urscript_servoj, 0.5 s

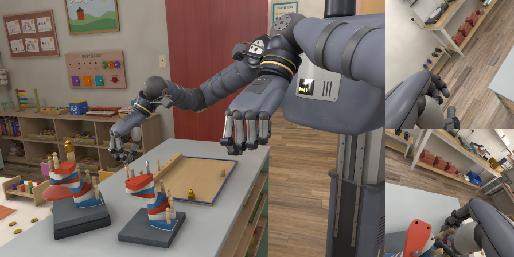R joints 25 57 -23 118 41 -75 34, 528 -316 237, 7 -3 -100, 100 4 7, 2, tips 15 38 124, 23 53 125, 6 56 125, -10 43 56, -22 42 51. L joints 84 38 -73 131 58 -108 92, 453 114 353, 0 0 -100, -98 -18 0, 9, tips 18 -30 106, 18 -64 107, 7 -44 74, -10 -40 66, -22 -39 59. Torso joints 795. Base. Camera 782 494 541, -49 -83 -26, -85 52 -5
servoj([0.4366, 0.9923, -0.3954, 2.0607, 0.7235, -1.3161, 0.5891]) # right
rq_move(250) # right
set_thumb([0.015, 0.038, 0.124]) # right
set_index([0.023, 0.053, 0.125]) # right
set_middle([0.006, 0.056, 0.125]) # right
set_ring([-0.010, 0.043, 0.056]) # right
set_little([-0.022, 0.042, 0.051]) # right
servoj([1.4726, 0.6622, -1.2679, 2.2799, 1.0038, -1.8919, 1.6132]) # left
rq_move(231) # left
set_thumb([0.018, -0.030, 0.106]) # left
set_index([0.018, -0.064, 0.107]) # left
set_middle([0.007, -0.044, 0.074]) # left
set_ring([-0.010, -0.040, 0.066]) # left
set_little([-0.022, -0.039, 0.059]) # left
set_torso([0.795])
set_base([0.000, 0.000, 0.0000])

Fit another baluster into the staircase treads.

servoj([0.4098, 0.9879, -0.4042, 2.0583, 0.6926, -1.2928, 0.5951]) # right
rq_move(255) # right
set_thumb([0.015, 0.048, 0.120]) # right
set_index([0.022, 0.047, 0.123]) # right
set_middle([0.005, 0.051, 0.122]) # right
set_ring([-0.010, 0.043, 0.055]) # right
set_little([-0.021, 0.041, 0.051]) # right
rq_move(230) # left
set_thumb([0.018, -0.029, 0.106]) # left
set_little([-0.021, -0.040, 0.059]) # left
set_base([0.000, 0.000, 0.0005])
